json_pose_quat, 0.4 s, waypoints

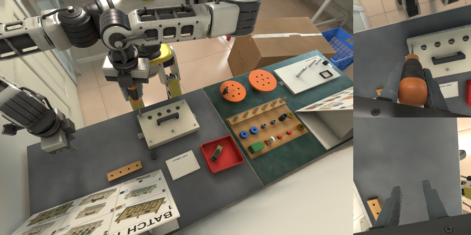R 291 -391 912, 0 0 -100, -100 8 0, 32. L 267 -155 1009, 1 0 -100, 51 86 0, 29. Base. Camera 606 -212 1451, -40 26 -88, 48 88 5
{"right": {"position": [0.291, -0.391, 0.912], "rotation": [0.001, 0.677, -0.736, 0.001], "gripper": 0.032}, "left": {"position": [0.267, -0.155, 1.009], "rotation": [0.003, 0.266, 0.964, 0.000], "gripper": 0.029}, "base": [0.000, 0.000, 0.000]}

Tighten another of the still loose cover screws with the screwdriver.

{"left": {"position": [0.267, -0.153, 1.009], "rotation": [0.002, -0.213, 0.977, 0.001], "gripper": 0.001}}
